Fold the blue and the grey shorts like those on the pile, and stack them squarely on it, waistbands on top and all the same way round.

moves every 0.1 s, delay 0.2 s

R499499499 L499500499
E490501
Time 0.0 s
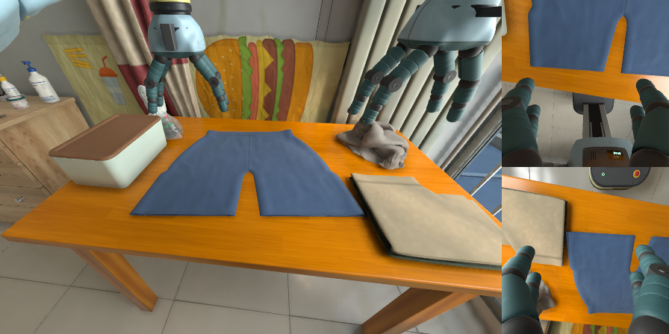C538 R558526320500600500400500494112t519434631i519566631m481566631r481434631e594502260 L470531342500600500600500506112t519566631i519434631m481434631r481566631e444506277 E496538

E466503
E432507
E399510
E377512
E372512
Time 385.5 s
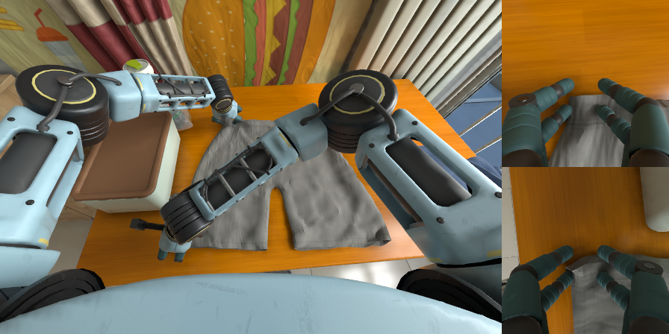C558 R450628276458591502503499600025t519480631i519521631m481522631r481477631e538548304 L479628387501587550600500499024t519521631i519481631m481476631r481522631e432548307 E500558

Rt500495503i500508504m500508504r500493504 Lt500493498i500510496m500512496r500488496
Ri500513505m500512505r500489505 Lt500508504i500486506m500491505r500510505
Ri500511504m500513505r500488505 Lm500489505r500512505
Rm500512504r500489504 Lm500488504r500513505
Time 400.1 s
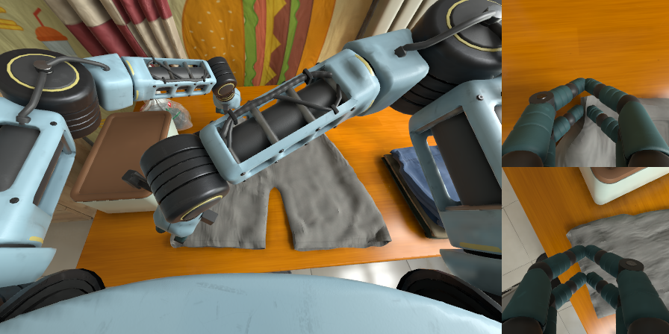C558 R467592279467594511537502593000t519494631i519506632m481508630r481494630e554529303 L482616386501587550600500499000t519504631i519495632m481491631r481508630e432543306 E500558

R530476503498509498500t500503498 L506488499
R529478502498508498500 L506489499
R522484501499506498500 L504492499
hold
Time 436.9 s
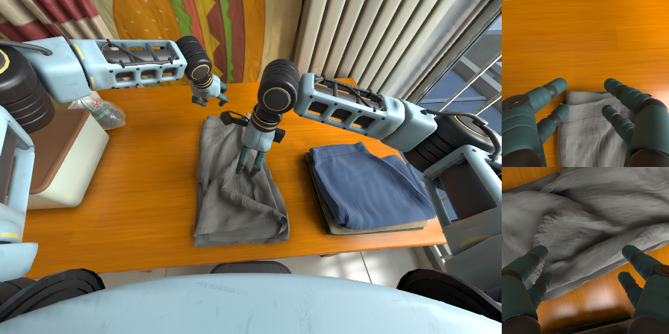C558 R498604325476597503515501599086t519449631i519551631m481551631r481449631e583563300 L466605385499587550600500502042t519529631i519471631m481471631r481529631e418537301 E500558

R477508511501490503500t500495500i500506500m500506500r500494500 L485499496500501500500t500501500r500501500
R480508509501490503500t500495500r500495500 L488499497
R482509506501490503500t500495500i500505500m500505500r500494500 L492499498
R480513505501491504500 L495499498
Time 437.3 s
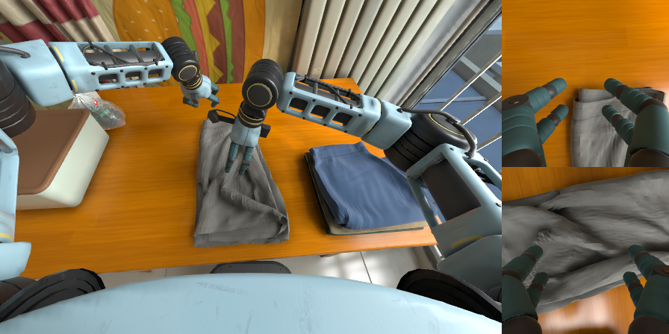C558 R490607329472596501505501600099t519443631i519558631m481557631r481443631e576565302 L460605384500587550600500501043t519529631i519471631m481471631r481529631e413537299 E500558

R476518503501492504500t500496500i500504500m500504500r500496500
R475523502500492503500
R476527501500492503500t500497500i500503500m500503500r500497500
R483530501500492502500
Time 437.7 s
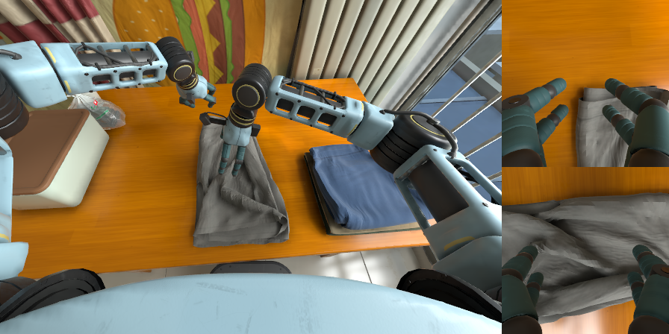C558 R483610331469595498495500600110t519437631i519563631m481563631r481437631e570567303 L458605384500587550600500501043t519530631i519470631m481471631r481530631e411537298 E500558

R491532500501493502500
R505529499
R517524499
R529516499500499501500e527506494
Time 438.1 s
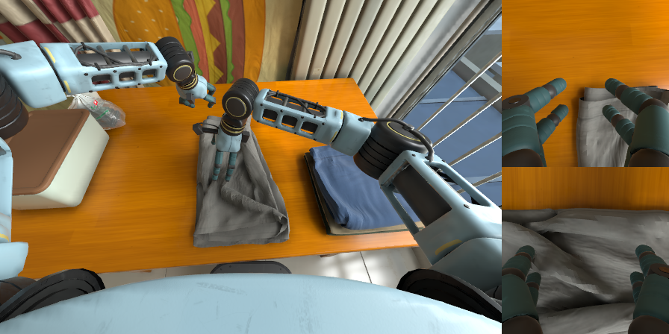C558 R477619332467594495486501599112t519434631i519566631m481566631r481434631e565571303 L458605384500587550600500501043t519530631i519470631m481471631r481530631e411537298 E500558

R535509498
R538503498
R539501498
R539500498
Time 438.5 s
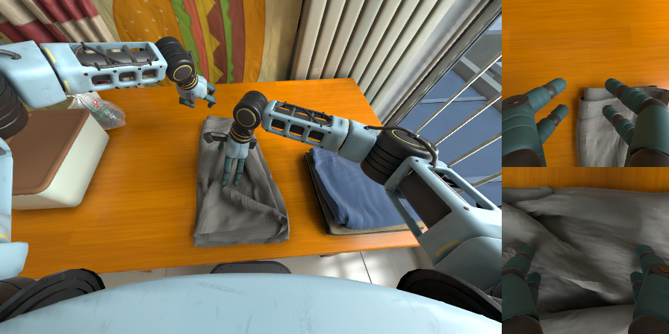C558 R483626332466594495484500599112t519434631i519566631m481566631r481434631e571574301 L458605384500587550600500501043t519530631i519470631m481471631r481530631e411537298 E500558

R540500497
R540500497
R540500497
R539500498
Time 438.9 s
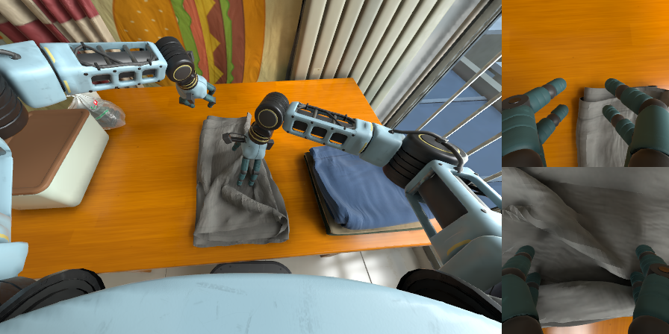C558 R495626331466594495484500599112t519434631i519566631m481566631r481434631e581574298 L458605384500587550600500501043t519530631i519470631m481471631r481530631e411537298 E500558

R539500498
R539500498e529494485
R539499497t500501500i500499500m500498500r500501500e527493485
R533494499t500505501i500493502m500493502r500507502e523491488
